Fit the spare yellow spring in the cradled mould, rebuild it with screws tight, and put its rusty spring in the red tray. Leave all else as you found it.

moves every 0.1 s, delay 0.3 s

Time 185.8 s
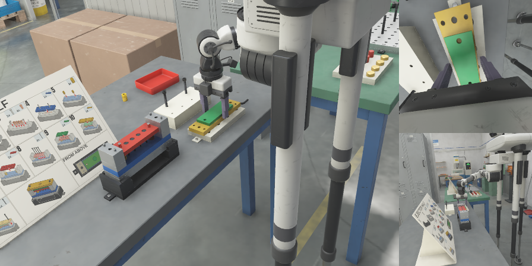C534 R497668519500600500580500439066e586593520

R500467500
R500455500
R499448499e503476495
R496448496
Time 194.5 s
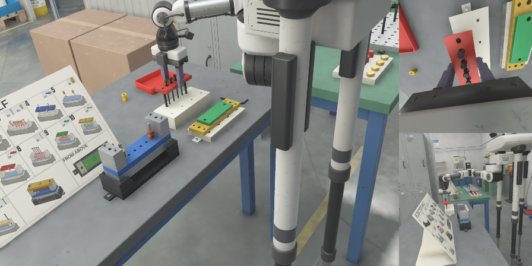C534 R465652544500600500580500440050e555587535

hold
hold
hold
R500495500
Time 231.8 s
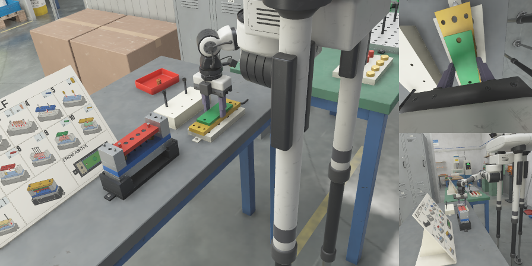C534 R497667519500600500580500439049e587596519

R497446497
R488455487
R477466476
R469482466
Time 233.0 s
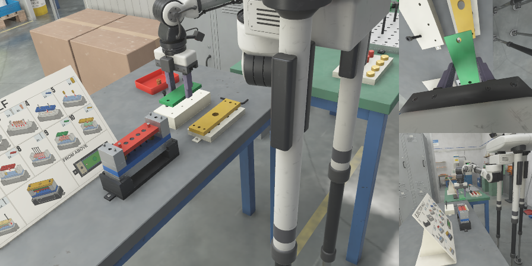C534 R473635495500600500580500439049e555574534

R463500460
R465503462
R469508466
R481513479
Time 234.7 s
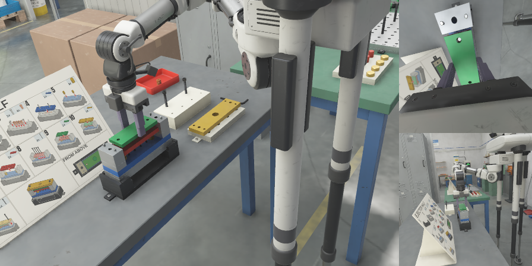C534 R445643466500600500579500439049e504570532

R500505500
R500504500
R500503500
hold
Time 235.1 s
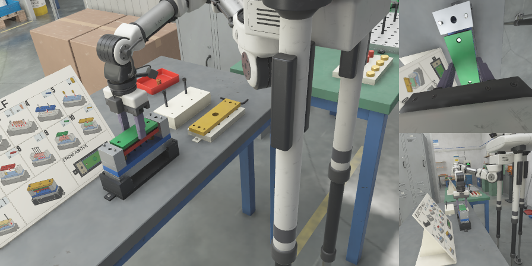C534 R445645466500600500579500439049e504571532

hold
hold
R500500500500500500515
hold
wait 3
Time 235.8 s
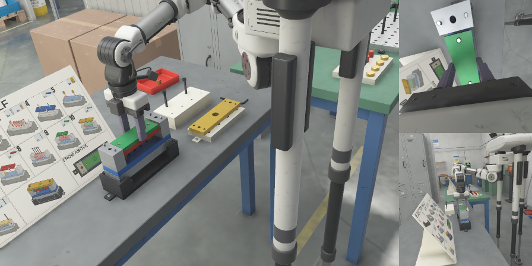C534 R445646466500600500579500439049e504572532

hold
R500496500
R500489500e502499501
R504479504
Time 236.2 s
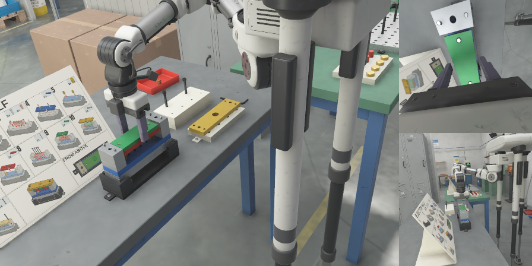C534 R445646466500600500579500439064e504572532

R510472511
R520474521500500499503
R529486532
R535497539500500500504
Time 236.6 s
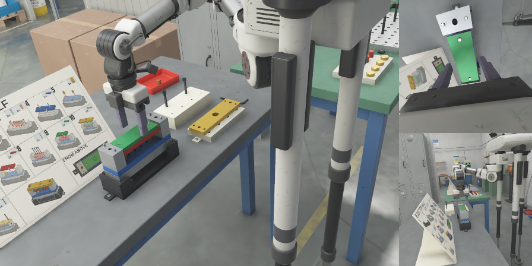C534 R445642466500600500579500439064e505571532

R538501541
R538500541
R538500541500499499500
R537500541500499499504
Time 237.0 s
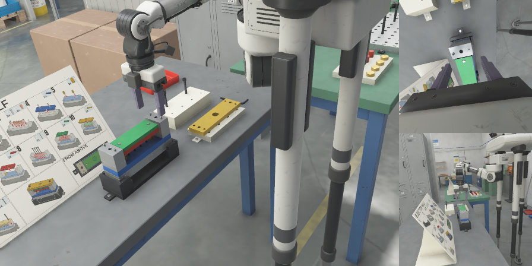C534 R458636479500600500579500439068e525569536

R537500540
R537500540
R537500541
R537503541500500499504
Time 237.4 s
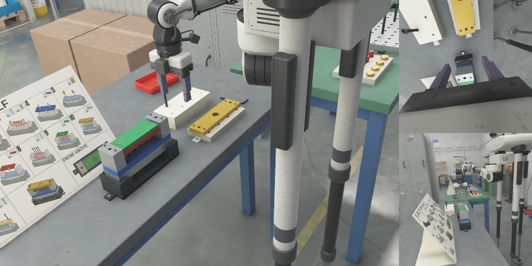C534 R474635495500600499580500440072e553574534

R536509539
R530521532
R521536522
R511548512
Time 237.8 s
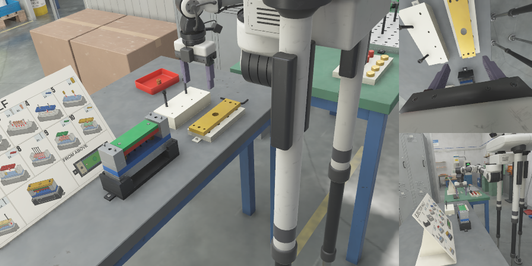C534 R488636509500600499580500440076e577579525

R504552505
R500545501
R500532500e498518502
R500518500
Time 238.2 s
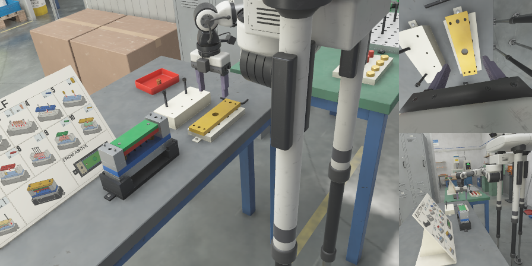C534 R498652519500600499580499440076e587587519

R500507500
hold
hold
hold
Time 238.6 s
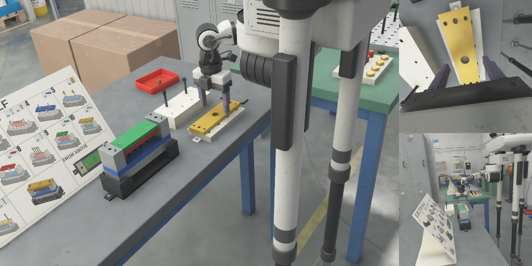C534 R498663519501600499580499440076e587595519

R500504500
R499509500
R499514500501500501500
R500516500
R500514500
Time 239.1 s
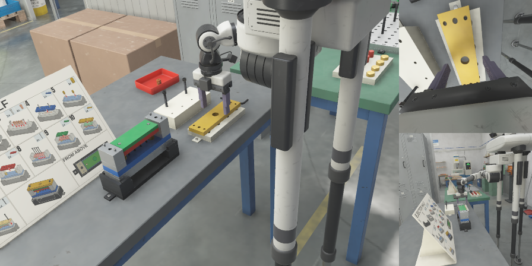C534 R498665519500600499580499440076e587595519

R500510500
R500505500
R500502500
hold
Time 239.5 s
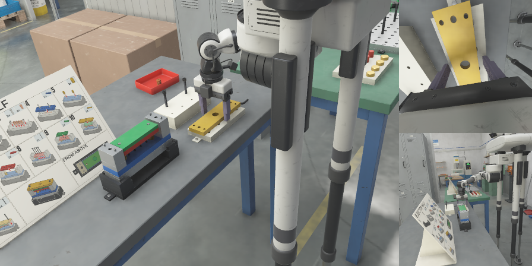C534 R497670519500600500580501440076e587598519

R500500500500500500460
R500500500500500500460
R500500500500500500460
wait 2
R500500500500500500460
R500500500500500500490
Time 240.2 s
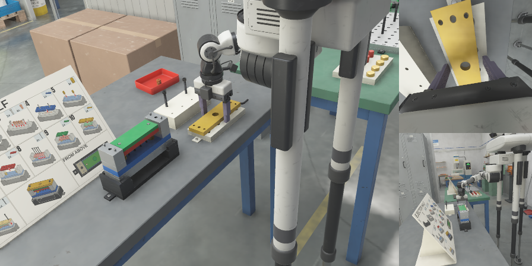C534 R497671519500600500580500440076e587598519

R500500500500500500490
R500500500500500500490
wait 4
R500492500
R500481500
R500465500e502484499
R500451500
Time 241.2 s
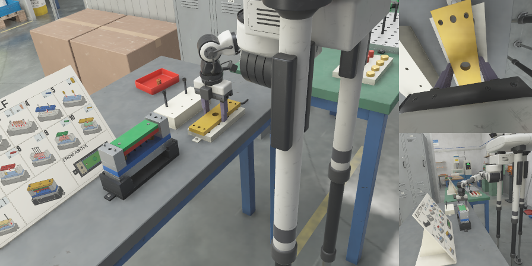C534 R497671519500600500580500440058e587598519

R500444500
R499443499
R492448492
R484455483
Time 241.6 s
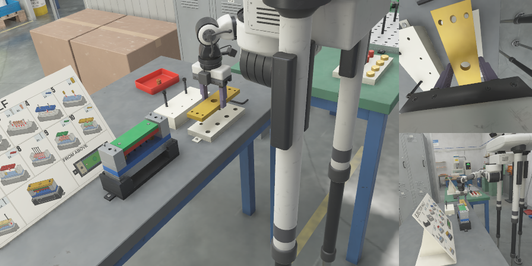C534 R497656519500600500580501440058e588592519

R473472471
R466487463
R462497459
R461499458
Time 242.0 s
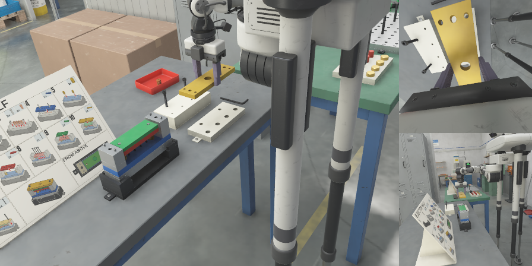C534 R493636515500600501580501439058e585581520

R461500458
R462500458e433492515
R462499458
R461499458
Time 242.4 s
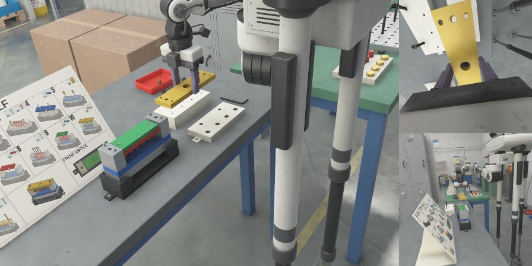C534 R477635499500600500580500439058e564574530

R461498458
R462499458
R463499459499500500500
R466501463
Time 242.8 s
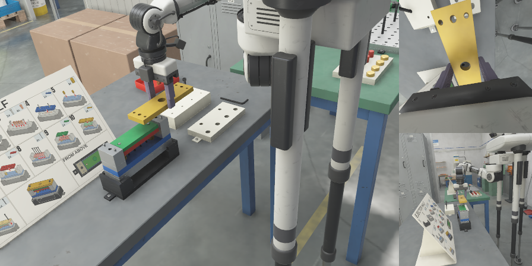C534 R461635482500600500580500439058e537570536

R477507475
R489512489
R498509498
R500503500
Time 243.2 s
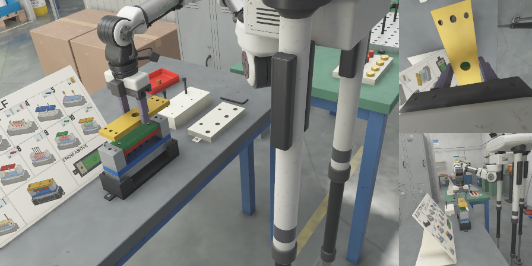C534 R446636467501600500580499439058e510567533

hold
hold
hold
R501501500
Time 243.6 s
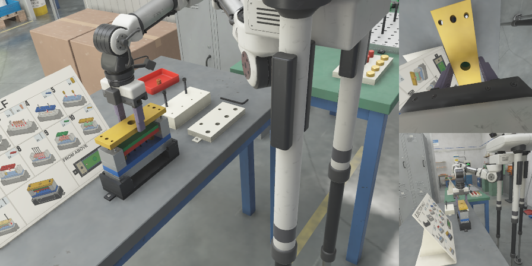C534 R444639466500600500580500439058e505569532

R501503500
R501504500501500500500
R500504500
R500504500
R500504500
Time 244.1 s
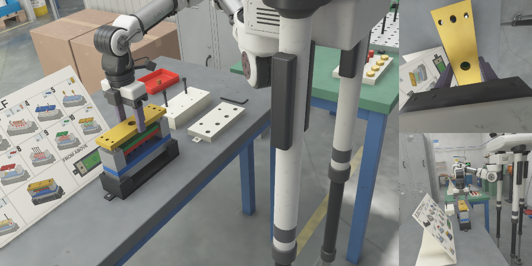C534 R445640466500600500580499439058e505569532

R500504500
R500503500
hold
R501500500
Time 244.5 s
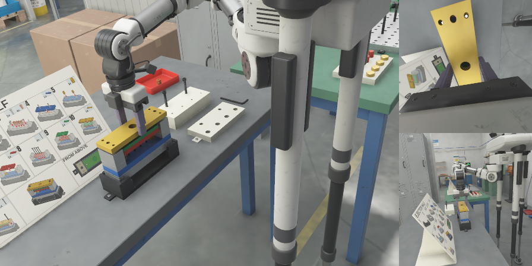C534 R445642466500600500580500439058e504570532

hold
hold
R500499500
hold
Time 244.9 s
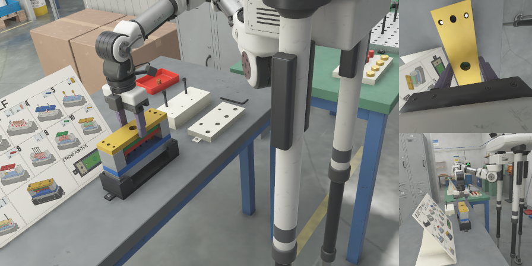C534 R445643466500600500580500439058e504570532

hold
hold
R500500500500500500514
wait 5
R500497500
R500489500
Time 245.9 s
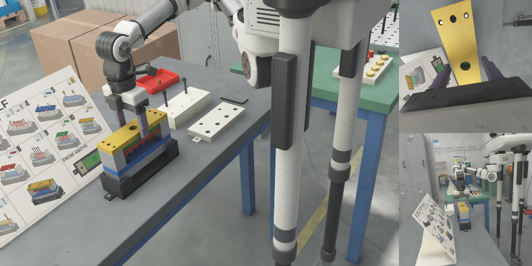C534 R445643465500600500580500439072e504570532

R501480505500497500500
R503473516500490500500
R505474530500480500500
R507484545500471500500
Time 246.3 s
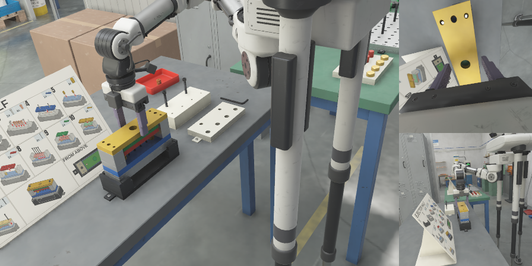C534 R445641465500600500580500439072e504569532

R509495554500465499500
R510500558500462499500
R509500558500461500492
R509500558500461500500
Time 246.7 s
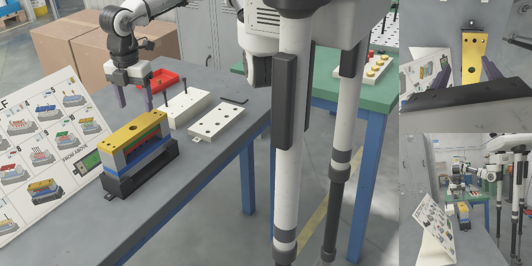C534 R447632479500600500594500467072e516569534

R509500558500461500478
R509500558501462500500
R509500558501462500482
R509501558500461499500
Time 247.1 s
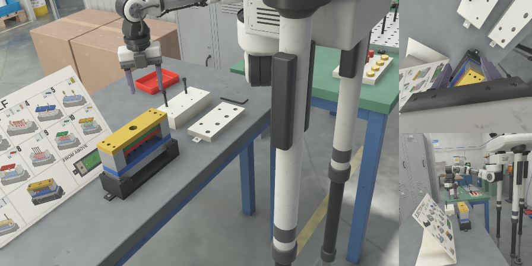C534 R452632503500600500598500520061e534578538

R509509552500465499496
R506526537500475500500
R503538521501485500500
R500535508
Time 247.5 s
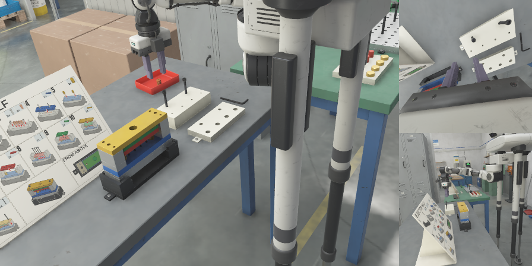C534 R457632526500600499574500567032e545584538

R500523502
R500511499
hold
hold
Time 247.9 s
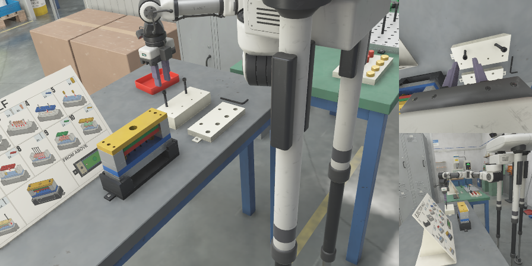C534 R458645534501600500560500580032e548592537

hold
R500507500
R500514500
R499517500
R499514500
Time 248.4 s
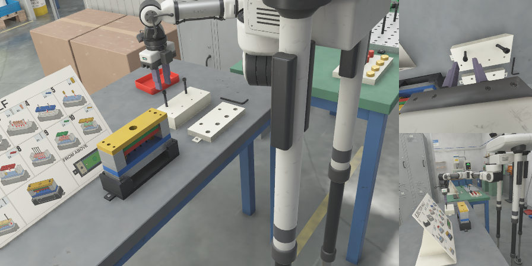C534 R458647534500600500561500580032e548593537

R500508500
hold
hold
R500500500500500501468
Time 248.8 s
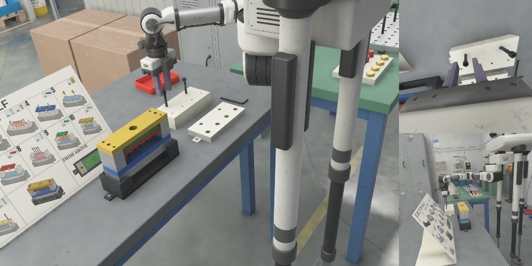C534 R458653534500600500561500580032e548596537

hold
R500500500500500500500
hold
hold
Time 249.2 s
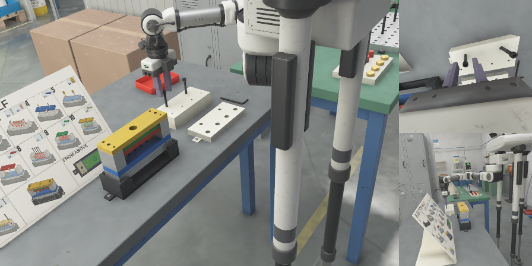C534 R458653534500600500561500580032e548596537

hold
hold
hold
R500491500
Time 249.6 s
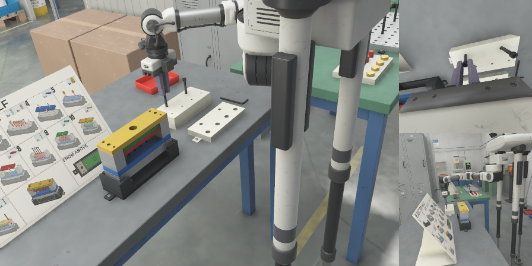C534 R458653534500600500561500580012e548596537

R500480500
R500464500
R500452500
R500444499e497474499
R499442497500499500500e495471498
R497444489500496500500e494459495
